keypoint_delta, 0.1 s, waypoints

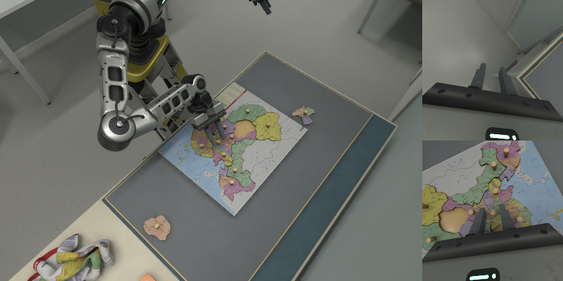R 18 864 506, 37 80 -47, -79 -1 -62, 30. L 235 793 1107, 57 82 -3, -6 0 -100, 30. Base. Camera 917, -1 86 50, 100 1 0

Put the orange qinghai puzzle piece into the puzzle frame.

R467481455499499500499500500 L500500500 B500500500
